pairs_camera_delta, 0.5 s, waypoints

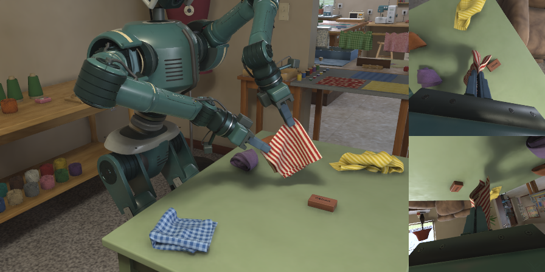R 165 31 1068, 82 45 36, -20 -36 91, 2. L 231 -41 1071, 47 79 40, 20 35 -92, 4. Base. Camera 1362, -2 -94 -35

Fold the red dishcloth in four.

R: position x=+14 y=+5 z=+12 rotation rx=-0.1 ry=+0.0 rz=+0.1 grip=-2 | L: position x=+0 y=+0 z=+0 rotation rx=+0.0 ry=-0.1 rz=+0.0 grip=-4 | base forward=+0 left=+0 turn_left=+0.0
